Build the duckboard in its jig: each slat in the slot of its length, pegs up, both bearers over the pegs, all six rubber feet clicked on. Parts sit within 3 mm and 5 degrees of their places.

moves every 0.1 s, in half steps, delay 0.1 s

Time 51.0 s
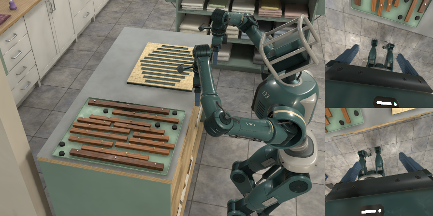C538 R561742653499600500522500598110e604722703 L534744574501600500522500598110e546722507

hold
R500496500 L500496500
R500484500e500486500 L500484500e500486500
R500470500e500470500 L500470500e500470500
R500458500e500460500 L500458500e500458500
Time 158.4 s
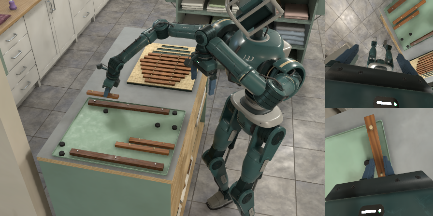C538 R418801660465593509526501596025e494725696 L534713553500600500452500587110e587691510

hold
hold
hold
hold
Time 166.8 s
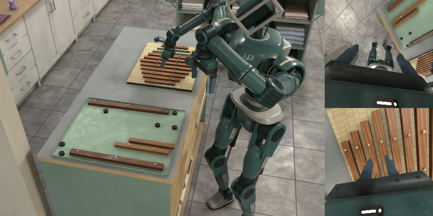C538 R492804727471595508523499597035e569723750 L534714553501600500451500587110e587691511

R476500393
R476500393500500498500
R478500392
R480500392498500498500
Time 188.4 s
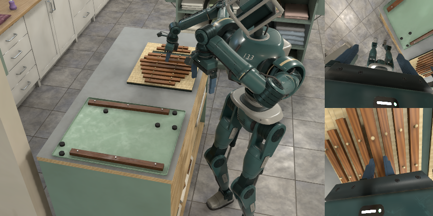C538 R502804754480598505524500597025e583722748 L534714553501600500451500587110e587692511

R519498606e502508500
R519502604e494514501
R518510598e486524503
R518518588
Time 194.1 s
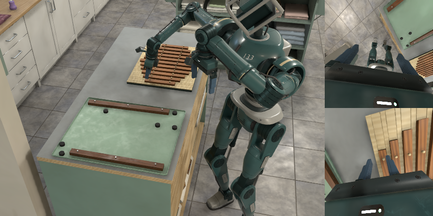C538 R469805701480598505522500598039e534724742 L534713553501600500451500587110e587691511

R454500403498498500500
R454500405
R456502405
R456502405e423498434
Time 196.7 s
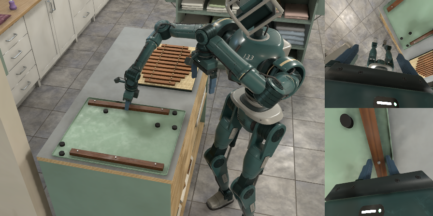C538 R445817651479598504520500598039e496730702 L534713553501600500452500587110e587692511

R500500500500500500461
hold
hold
hold
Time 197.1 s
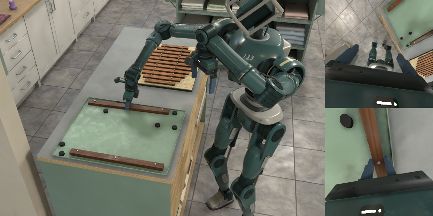C538 R445817651479598504520500598030e496730702 L534713553501600500452500587110e587692511

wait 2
R500476500
R503452505
R518440527500494500500
R535442550500486500500e534468567
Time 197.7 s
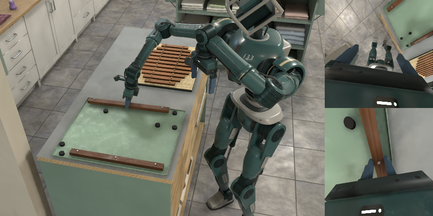C538 R446811652479598504520500598030e498727707 L534713553501600500452500587110e587692511

R546458566500476500500
R552478575500468500500
R555492579500464500500
R554498577500464500500
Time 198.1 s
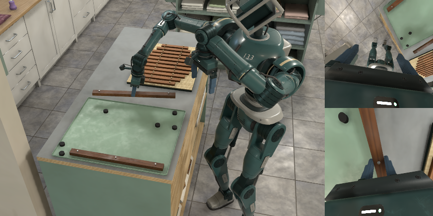C538 R456803667478598500500500600030e511723725 L534713553501600500452500587110e587691511

R554500575500464498500
R554500577502464498500
R554498577500464500500
R556498576500464500500
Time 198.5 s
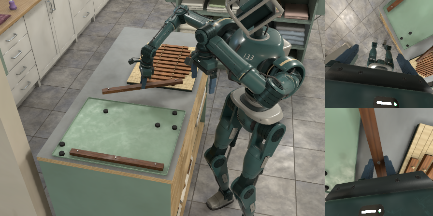C538 R468803683479598494472500596030e529723740 L534713553501600500452500587110e587691511

R554500575500464500500e591504539
R554500575502464500500e590506533
R554500575502464498500e589500527
R555500579502464498500e586496519
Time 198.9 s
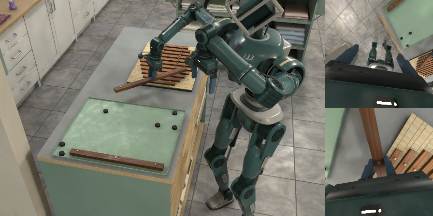C538 R480803700482598489447499585030e549724748 L534713553501600500451500587110e587692511

R555500579500464500500e584494514
R554500577500464500500e581496508
R554498577500464500500
R554498575500464500500
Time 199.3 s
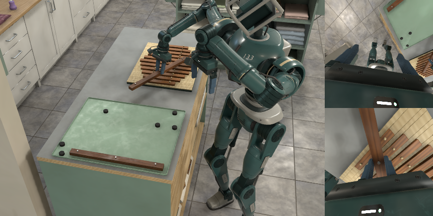C538 R492804717486598485426500567030e567723750 L534713553501600500452500587110e587691511

R554500577502464500500
R554500577502464500500e556498495
R554500577500464500500e552502494
R554500577500464500500e545502493
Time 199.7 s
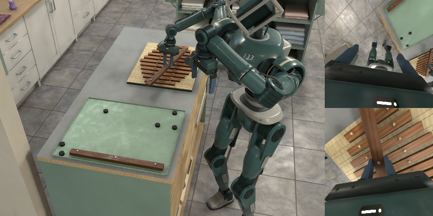C538 R504804734490598482410499544030e580722749 L534714553501600500451500587110e587691511

R552500575502468500500
R549504570502476500500
R537510554500486500500
R523516532
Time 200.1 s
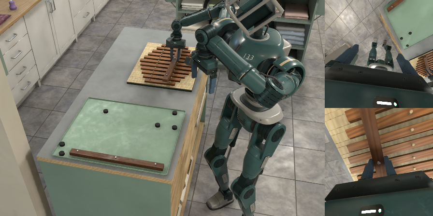C538 R515805750494598481403499525030e586722748 L534713553501600500452500587110e587691511

R509512516
hold
hold
hold
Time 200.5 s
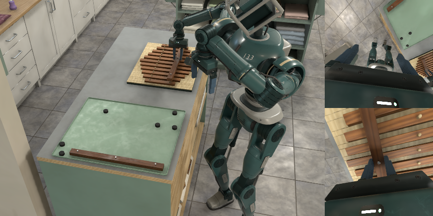C538 R517807753494598481403499523030e586723748 L534713553501600500451500587110e587691511

hold
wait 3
R498504498504500499500
R498510498506500499500
R498512498
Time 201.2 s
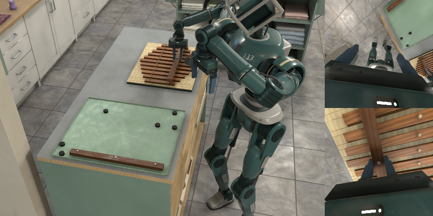C538 R516808753495598483403499523030e585722748 L534713553501600500452500587110e587691511

R500510500
R500510500
R500510500
R500508500
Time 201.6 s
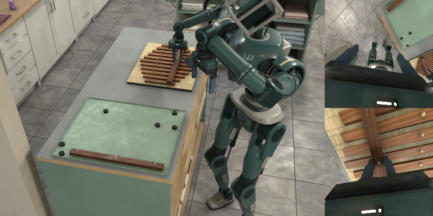C538 R516810753495598483403499523030e585723748 L534713553501600500452500587110e587691511

R500508500
R498510500498500500500
R500512500
R500512498498500500500
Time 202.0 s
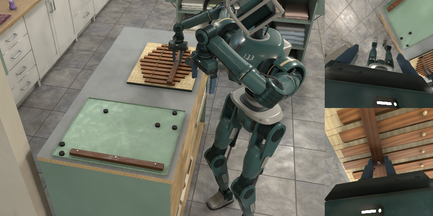C538 R516812753495598482403499523029e584724748 L534713553500600500452500587110e587691511

hold
hold
R500502500500500500514
R500500500500500500507
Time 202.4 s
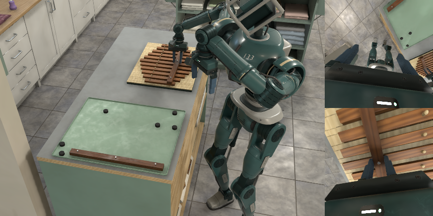C538 R516812753495598482403499523031e584724748 L534713553500600500452500587110e587691511

hold
hold
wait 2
R500480500
R500462500
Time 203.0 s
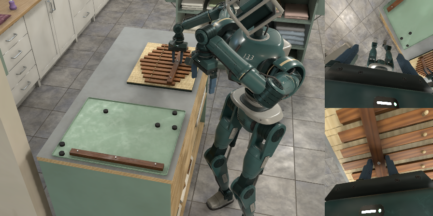C538 R516812753495598482403499523037e585723748 L534713553501600500452500587110e587691511

R502450500e520488496
R502450500e515486495
R500466500e508490498
hold
